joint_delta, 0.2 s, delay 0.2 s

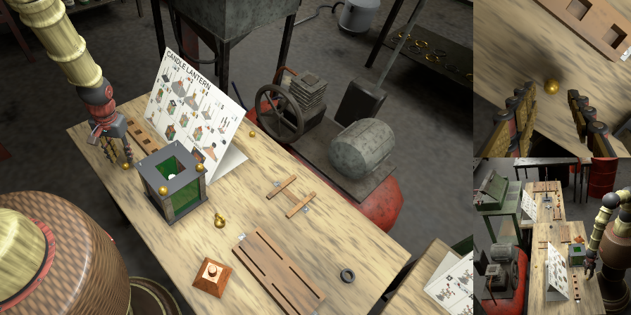R joints -29 19 48 100 1 13 1, 408 212 72, 0 0 -100, 47 -88 0, 40. Torso joints 352. Camera 139 -424 863, 51 34 -79, 61 -79 6

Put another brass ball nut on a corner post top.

R499550516465499471459500
